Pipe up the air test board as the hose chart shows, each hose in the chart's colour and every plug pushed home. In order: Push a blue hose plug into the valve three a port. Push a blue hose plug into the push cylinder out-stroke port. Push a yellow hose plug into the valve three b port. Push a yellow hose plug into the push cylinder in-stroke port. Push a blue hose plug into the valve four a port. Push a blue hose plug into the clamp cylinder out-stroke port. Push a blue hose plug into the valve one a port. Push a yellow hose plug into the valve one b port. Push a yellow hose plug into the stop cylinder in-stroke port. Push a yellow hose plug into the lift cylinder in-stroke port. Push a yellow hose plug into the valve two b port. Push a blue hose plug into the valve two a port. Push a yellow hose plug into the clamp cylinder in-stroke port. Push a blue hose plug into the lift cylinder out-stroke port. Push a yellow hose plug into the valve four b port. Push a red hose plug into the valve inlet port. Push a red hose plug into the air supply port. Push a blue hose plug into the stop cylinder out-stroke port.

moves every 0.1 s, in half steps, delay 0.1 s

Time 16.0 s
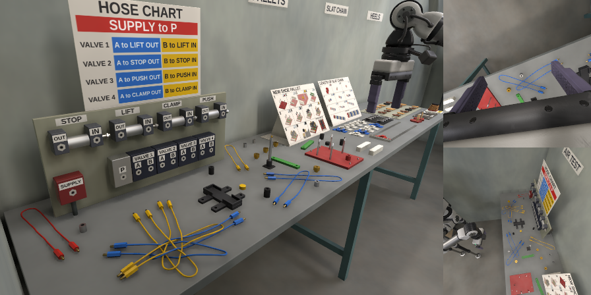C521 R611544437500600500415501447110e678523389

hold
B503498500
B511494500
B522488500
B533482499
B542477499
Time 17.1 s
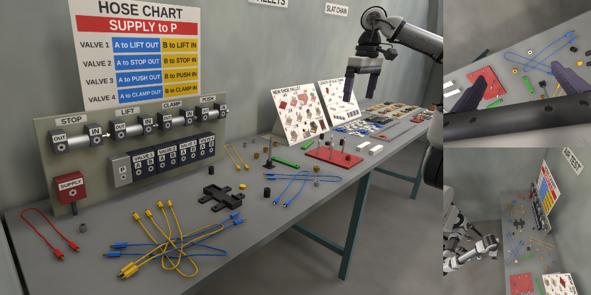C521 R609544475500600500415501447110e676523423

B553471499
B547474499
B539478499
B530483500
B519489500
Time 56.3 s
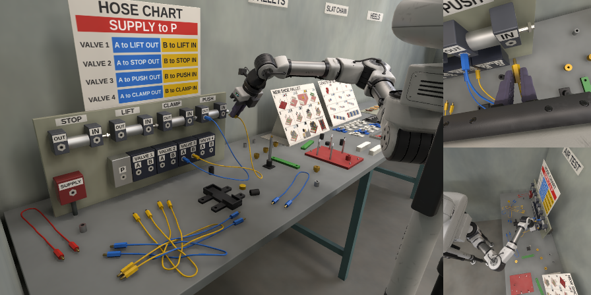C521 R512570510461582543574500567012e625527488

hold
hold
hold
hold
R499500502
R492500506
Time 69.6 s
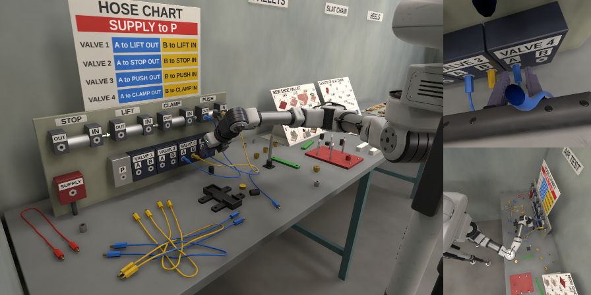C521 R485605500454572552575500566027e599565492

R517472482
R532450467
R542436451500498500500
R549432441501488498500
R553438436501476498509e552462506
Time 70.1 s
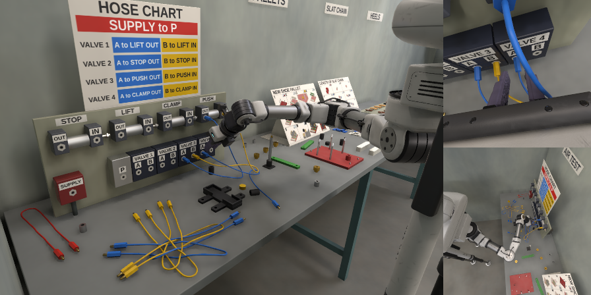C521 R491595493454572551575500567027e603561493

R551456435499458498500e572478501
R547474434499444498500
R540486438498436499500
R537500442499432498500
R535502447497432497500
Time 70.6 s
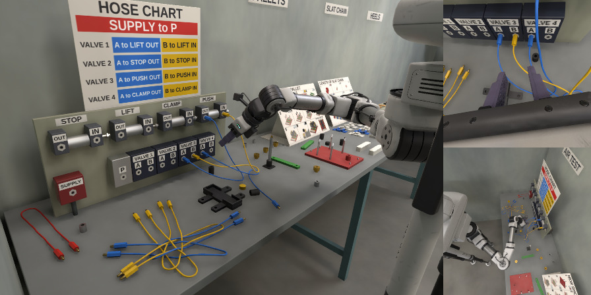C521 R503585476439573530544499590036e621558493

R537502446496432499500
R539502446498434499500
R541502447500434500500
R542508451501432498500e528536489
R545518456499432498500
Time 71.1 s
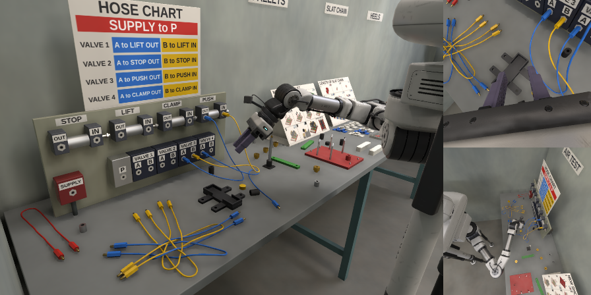C521 R513586462434575491485499599036e637563490

R549530466499432498500
R551538472501432498500
R556550478501434498500
R558556485501434498500
R561562490502434499500
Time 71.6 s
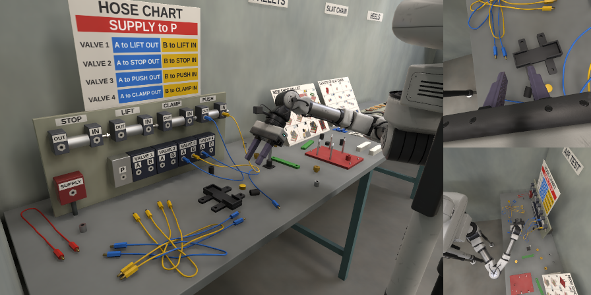C521 R526594453453576456431499573036e640574487

R560566493502434499500
R559566495502436499500
R555560496502442499500
R540544498501458498500
R525528499501472498500
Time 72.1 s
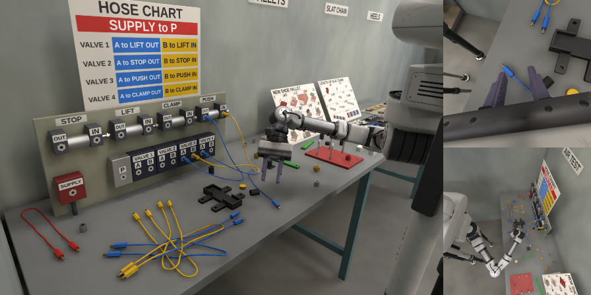C521 R542611451485578439403499523036e639582485

R513514499
hold
hold
hold
R500508494500498500500
R499516487500496500500
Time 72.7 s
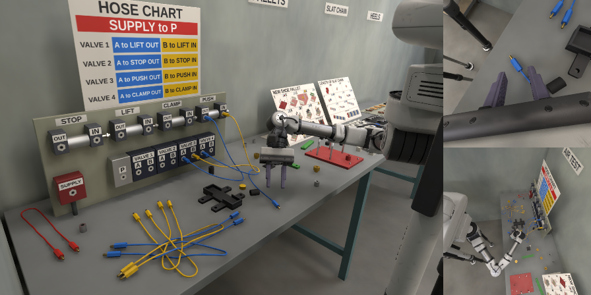C521 R545614451493578438401500511036e638583485

R498524483500496500500
R498526483500496500500
R499530479498496499500
R500530477
R500528477
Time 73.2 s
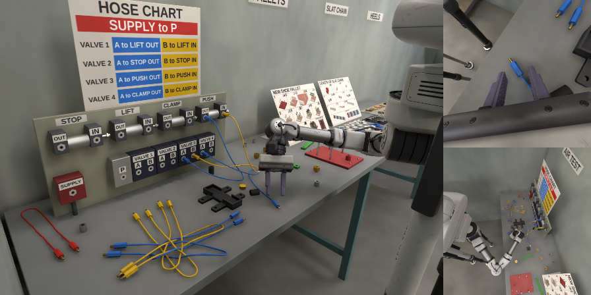C521 R545621447495577437400500508036e637586484

R499524479
R499514489
hold
R500500500
R500500500500500500464
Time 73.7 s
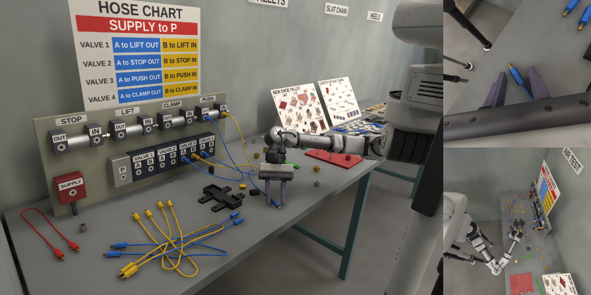C521 R545625443496577437400500507036e637589483

hold
hold
hold
hold
hold
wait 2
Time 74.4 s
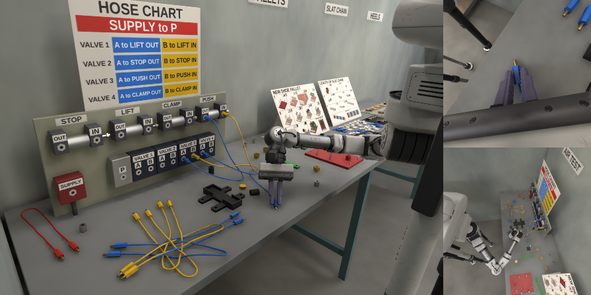C521 R545625443496577437400500507013e637589483

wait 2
R499484502
R498462506
R496434507500506500500
R488410507500512500500
R478388504500522500500
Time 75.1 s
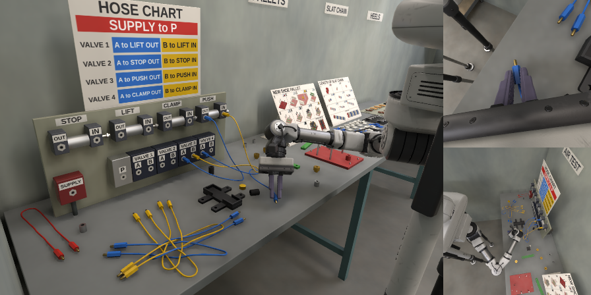C521 R544618444495577437400500509012e637586484

R470374502500532500500
R462370502498540501500
R451374503498548501500
R442392507498556501500
R435412511498562501500
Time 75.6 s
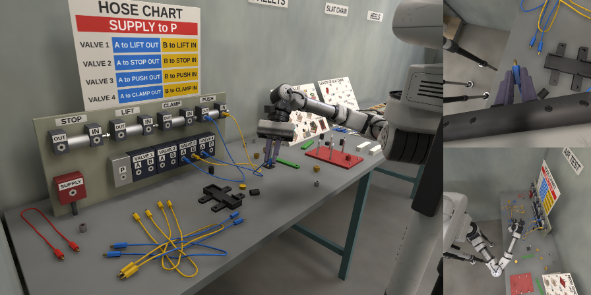C521 R536586445476577442408500539012e635570489

R432434515498566501500
R431450517500568500500
R433460519500568500500
R435462520499568502500
R437464520499568502500e477408494
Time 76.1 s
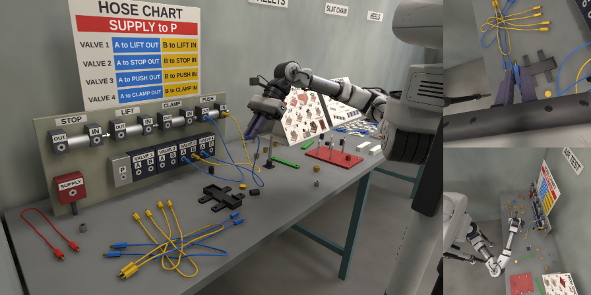C521 R519569449447577464444501583012e633550491

R437464520499566502500e466398489
R434466521502566501500e450394484
R434470523502568501500e431412486
R427478524502568501500e402454494
R418488526502568501500e379478496
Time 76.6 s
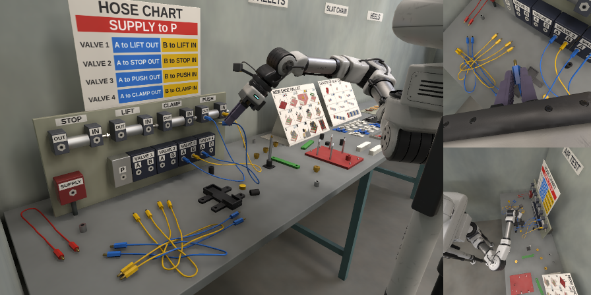C521 R502560454436577501501500600012e622525488

R406500524502568501500e357494492
R398510524502568501500e345506483
R394522525502564501500e344516470
R397530528502558501500e360510458
R416536533502542501500e398512464
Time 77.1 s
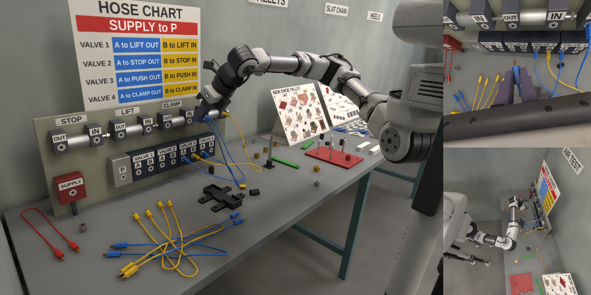C521 R478560461447577536557501582012e586524485

R438538537502524501500
R460536535
R474530528
R486518515
hold
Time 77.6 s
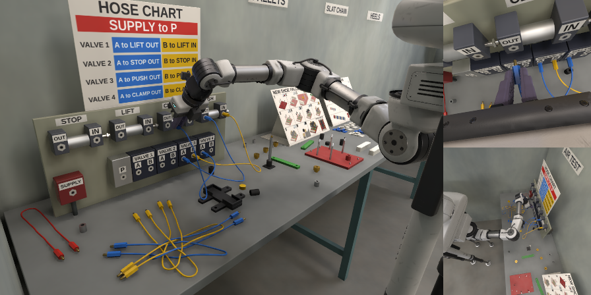C521 R463569469456577547573500569012e570528480

hold
hold
hold
hold
R496502505500502500500
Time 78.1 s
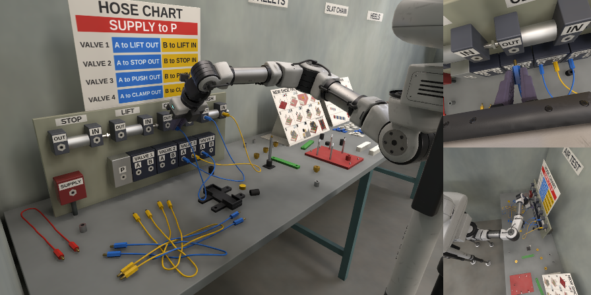C521 R462570469456576547573500569012e570529480

R493502511
R491502512502504501500
R491500512
R491500512
R491500512
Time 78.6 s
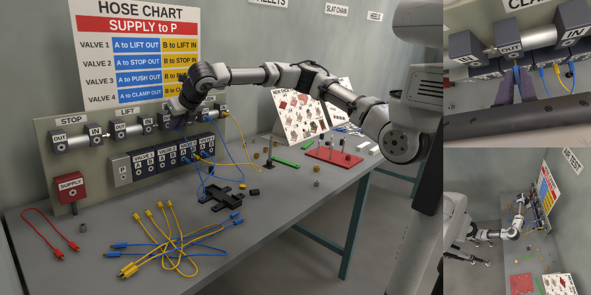C521 R460570471456576548574500567012e568529479

R491500510
R491500510
R488500513501500502500
R487502517505500504500
R485504519505500504500
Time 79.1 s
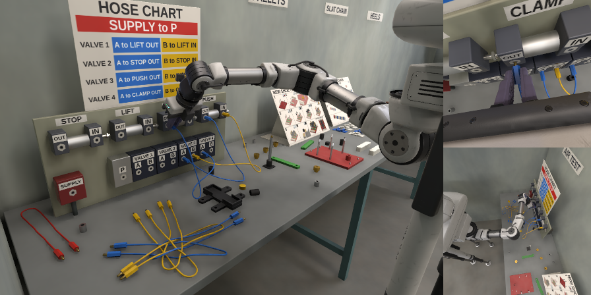C521 R458570474456576548574500567012e567530479

R482504520505500505500
R482504522
R489502516
R496500507500500500500
R502498501499500498500
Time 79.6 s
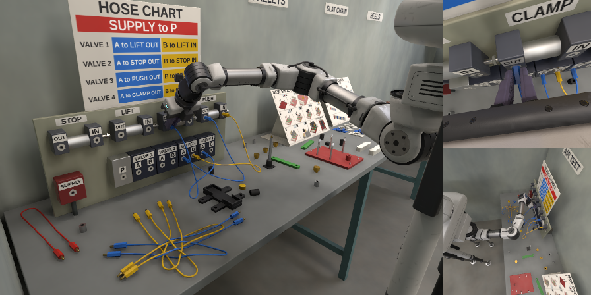C521 R457570475456575549574500567012e567530479

R504498499
R504498499500502500500
hold
hold
hold
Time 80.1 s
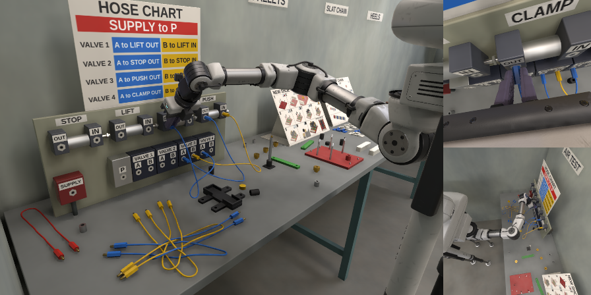C521 R457570475456576548574500567012e567530479

R502498499500500500515
hold
hold
hold
hold
hold
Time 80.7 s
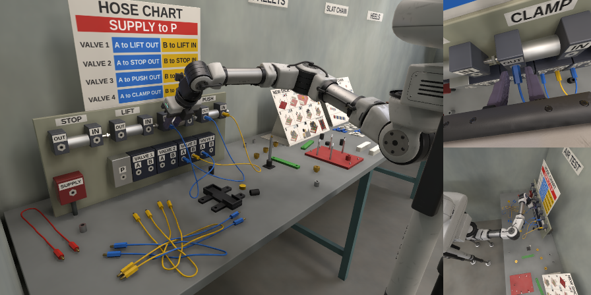C521 R457570475456576548574500567027e567530479

hold
hold
R508486492500500500517
R517470482
R530448467
R543434458499500498500
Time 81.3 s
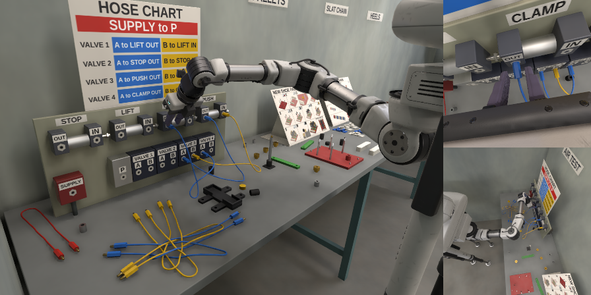C521 R460566472456576548574500567027e568528479

R561438450494492490500
R576456450489484480500e534486511
R593490457484472469500e541510524
R601522465478464459500
R600542475475460454500
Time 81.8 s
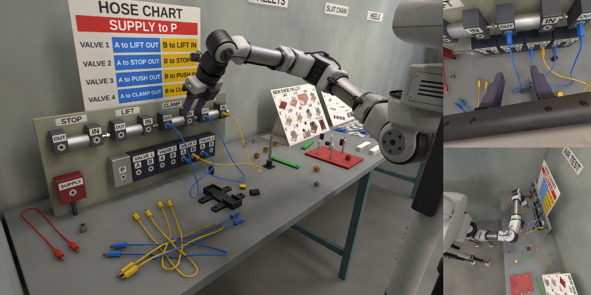C521 R478556460463586535563495578044e576523481

R597552479474458451500
R593562484476458452500
R590570487478458452500e526528518
R585578492480460451500e521504508
R576584496484462450500e506500502
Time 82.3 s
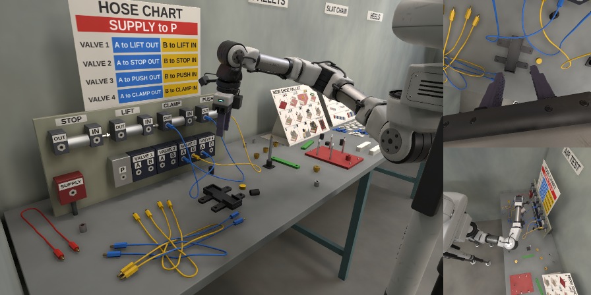C521 R503571455495600507527494596044e585531487

R564590501490464454500e491496495
R552594506493466457500e478510496
R541594509496468460500e467506491
R532596511500470463500e458512488
R530596512501472465500e454518487
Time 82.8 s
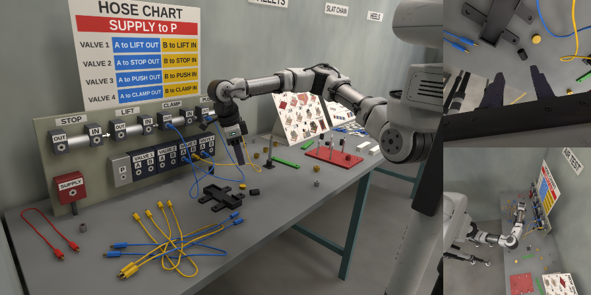C521 R518598456536593506492497600044e580532485

R528590512501474467500e451512483
R520570510500478475500e459506483
R512546508502484484500
R505522504
R502508501501498498500
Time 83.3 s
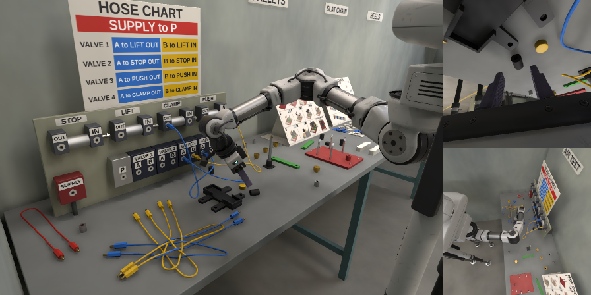C521 R523614458552584514475500597044e572535482

hold
hold
R510514503
R521528506
R529540508
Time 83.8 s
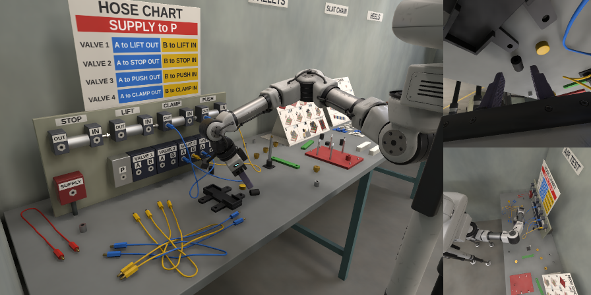C521 R524616459552584514474500597044e572536483

R528542510
R525540509
R519532505
R512516503
hold
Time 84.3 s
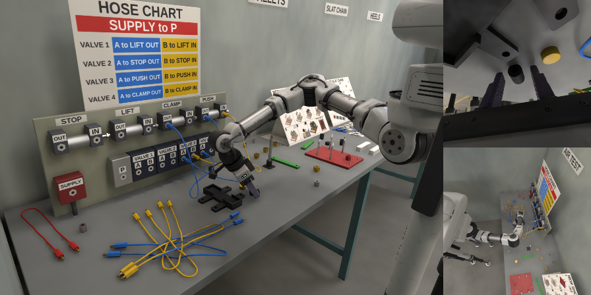C521 R531625461552584514474500597044e575540485

R500500500
R500500500500500500460
R500500500500500500460
R500500500500500500460
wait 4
R500500500500500500460
R500500500500500500471
hold
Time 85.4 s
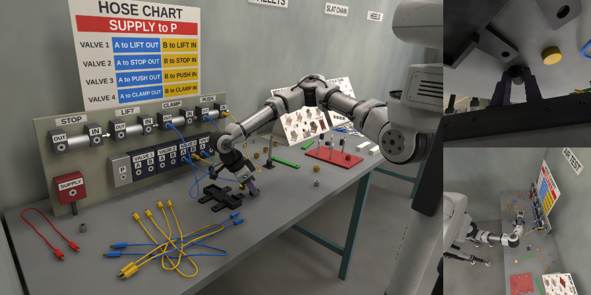C521 R531625461552584514475500597020e576540486

hold
hold
R500486500
R500470500499500502500
R504458499496500514500
R507458498492500529500
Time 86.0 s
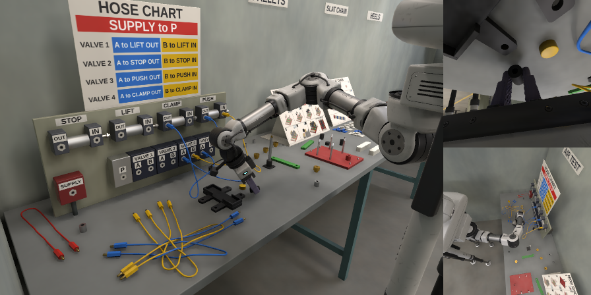C521 R531622461551585514474500597019e577538486

R509476496488500544500
R512494495483500554500
R511504497482500559500
R509504496481500561500
R510504494482500559500
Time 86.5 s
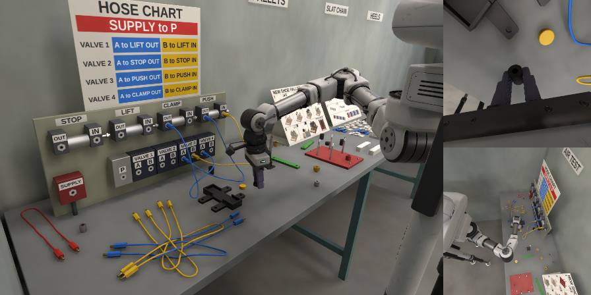C521 R533618460509600503474500597019e604535491

R510502494484500560500
R510498494484500560500e662580476
R512496495482500559500e660596459
R512494495482500559500e652600438
R512494495484502560500e638600419
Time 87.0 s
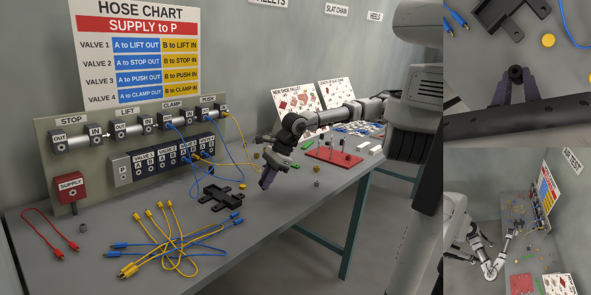C521 R536617459456589488474500597019e645552487

R511492497484502558500
R511494497485500554500
R510504501488500542500
R508516500492500531500
R504528499496500515500
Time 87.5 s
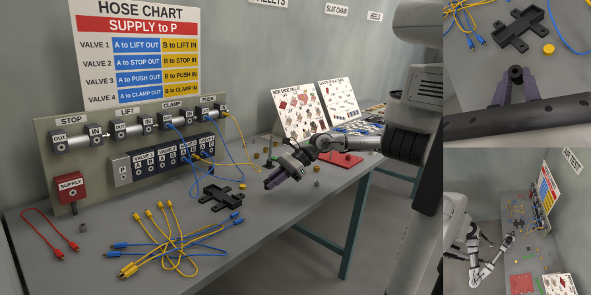C521 R539617458421558479474500597019e674576464

R502532499498500506500
R500532500
R500528500500500500525
R500516500
hold
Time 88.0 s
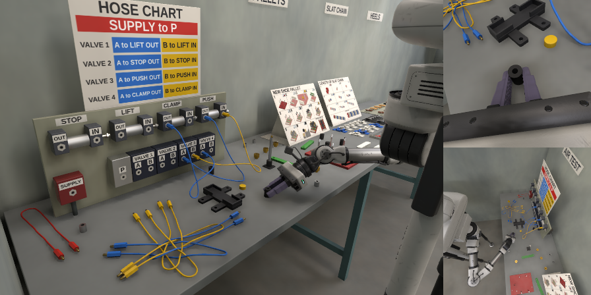C521 R539625458419554479474500597029e676584459

hold
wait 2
R502500501
R514492504
R527482507
R546468513
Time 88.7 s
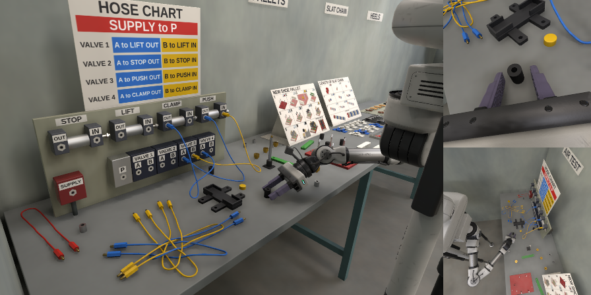C521 R540624458419554479474500597044e677583458

R560460516
R554464515
R537474510
R517486505
R506496502
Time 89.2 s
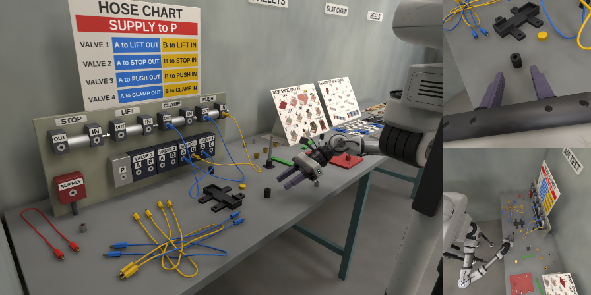C521 R553616461419554479474500597044e687577447

hold
hold
R498496501502502492516
R493488502503502482500
R489480503507504465500e465396582
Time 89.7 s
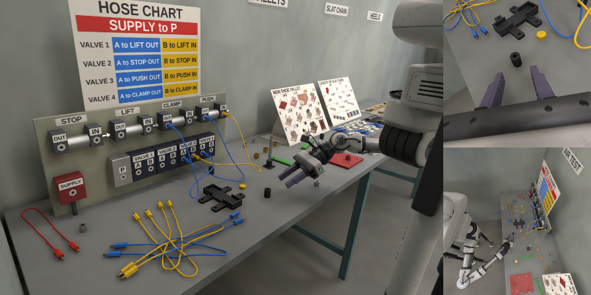C521 R553614462421557480475500597044e687575448

R486472505509508451500e436360605
R484464506509514442500e405342607
R483462508508522440500
R483466508502534447500
R485470508498544454500
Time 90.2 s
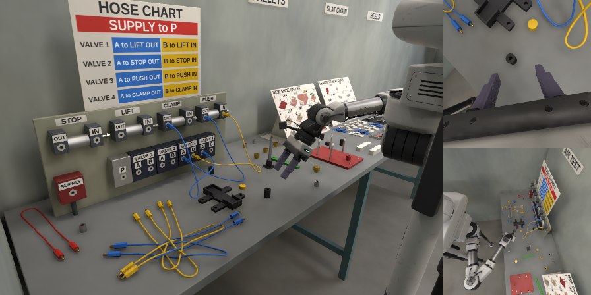C521 R549606463453588492488502599060e668541472

R489476509494552461500e409446537
R490480506492556467500e423476533
R492486506491560473500e436500530
R492488506492562475500e440490523
R493490502493562479500e451498520
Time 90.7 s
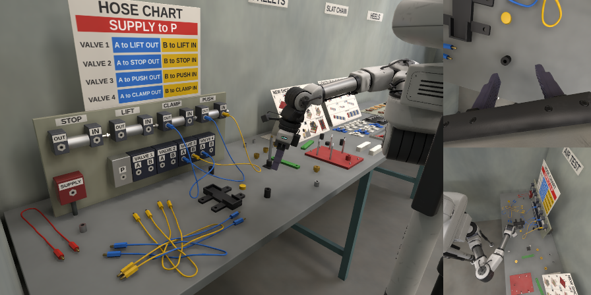C521 R547600465482598502539506592060e645526482

R495490503494564484500e458506516
R495492503493564486500e466498511
R495494503493564488500e470504511
R496496501494566490500e476516512
R496496501496566493500
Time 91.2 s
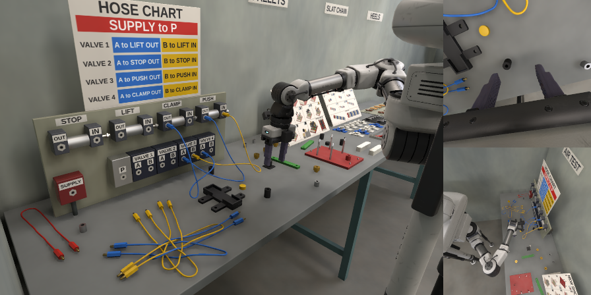C521 R545598466496600501583502555060e635526486

R498496501497566495500
R496496499499566498500
R496498499499566498500e493502502
R498500501499566498500e500520508
R498500501500566500500
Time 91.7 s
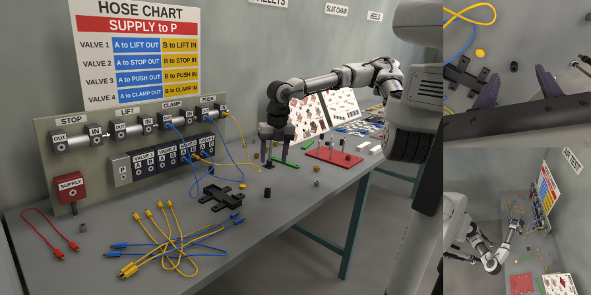C521 R544597466500600500600500497060e631525487

R498498501500566500500
R498498499500566500500e497484495
R498500501500566500500
R498500501500562500500
R498500499500556500500
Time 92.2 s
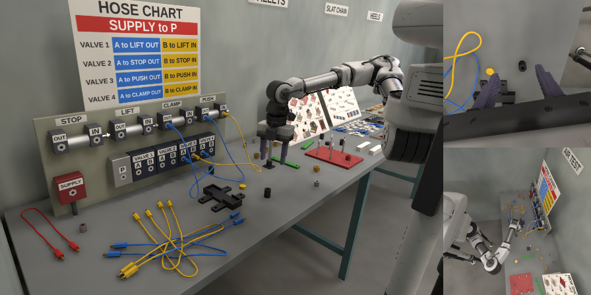C521 R544597466499600500581501441060e631524486

R498500499500542500500
R500500500500528500500
R499500502498514499500
hold
R500500500
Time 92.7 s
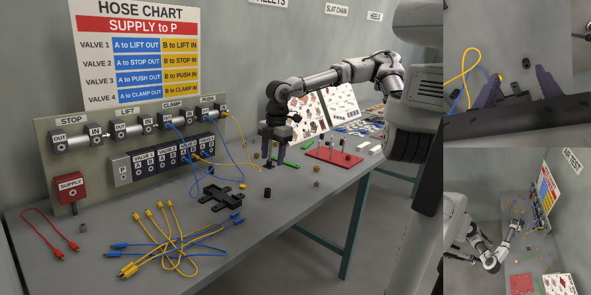C521 R543597466499600500561500421060e630520485

hold
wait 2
B499502501
B499506502
B498512505
B497518508
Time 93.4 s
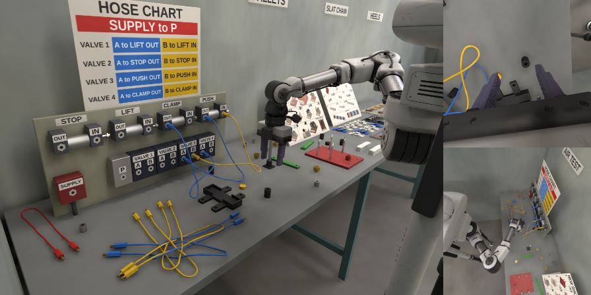C521 R542597465499600500562500421060e629520484

B495524510
B494529512
B493533514
B492537516
B492540517
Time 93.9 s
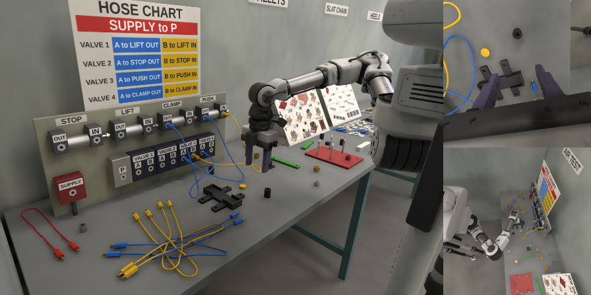C521 R527597450500600499565500424060e614520474

B492542518
B492542518
B491542518
B491541518
B492539517
